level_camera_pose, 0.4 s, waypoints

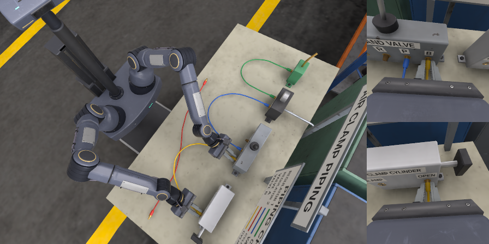R -35 1004 -86, 61 66 -43, -58 0 -81, 13. L 137 1004 159, 63 64 -44, -58 0 -82, 13. Base. Camera 1062, -9 94 33, 100 10 0
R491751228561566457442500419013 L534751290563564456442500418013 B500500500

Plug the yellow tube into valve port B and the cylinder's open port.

R491751229561567457442500418037 L534751290563564456442500418040 B499500500
